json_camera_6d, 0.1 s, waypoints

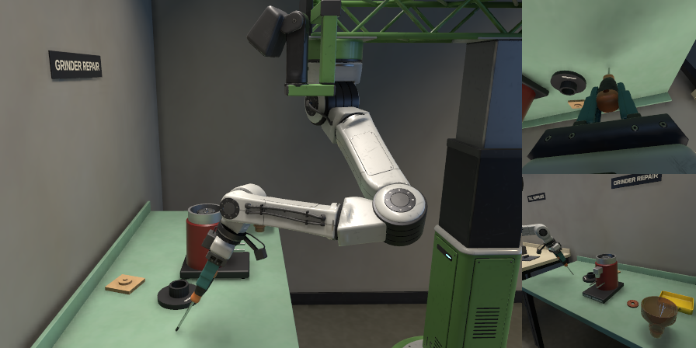R -135 253 1007, -47 85 25, -9 23 -97, 31. Base. Camera 640, 0 -97 -24
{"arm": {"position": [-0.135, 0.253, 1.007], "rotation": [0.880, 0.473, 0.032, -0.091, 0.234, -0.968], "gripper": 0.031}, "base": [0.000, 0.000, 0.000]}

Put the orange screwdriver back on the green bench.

{"arm": {"position": [-0.125, 0.260, 1.009], "rotation": [0.880, 0.474, 0.013, -0.110, 0.230, -0.967], "gripper": 0.021}, "base": [0.000, 0.000, 0.000]}
